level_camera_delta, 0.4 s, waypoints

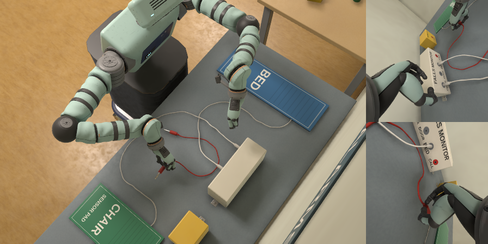R -159 1435 426, -24 92 -32, 80 0 -60, 5, tips 15 26 91, 15 48 92, 6 38 53. L 115 1294 559, 19 98 -4, 23 0 97, 14, tips 14 -21 90, 14 -59 91, 5 -36 62. Base. Camera 2280, -6 92 40, 100 6 0

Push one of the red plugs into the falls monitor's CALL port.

R520500501500464499496t501513493i503488492m500500500 L500500500500500500501t500500500i500499500m500500500 B500500500
